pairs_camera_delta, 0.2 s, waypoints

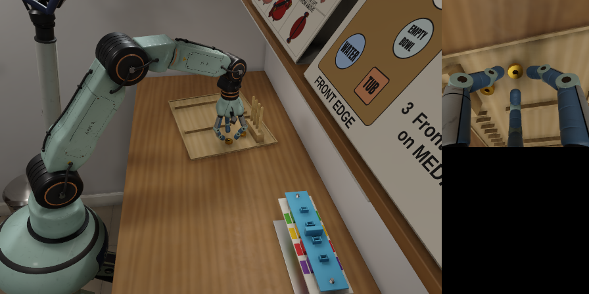R 28 -46 1205, -1 79 62, -92 -25 31, 37, tips 0 -27 147, 23 13 146, -23 13 146. Base. Camera 756, 0 -79 -62

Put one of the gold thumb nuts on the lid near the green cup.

position x=+1 y=+14 z=+10 rotation rx=+0.0 ry=+0.3 rz=-0.3 grip=+1 thumb thumb_x=+0 thumb_y=+0 thumb_z=+0 index index_x=+0 index_y=+1 index_z=+1 middle middle_x=+0 middle_y=+0 middle_z=+0
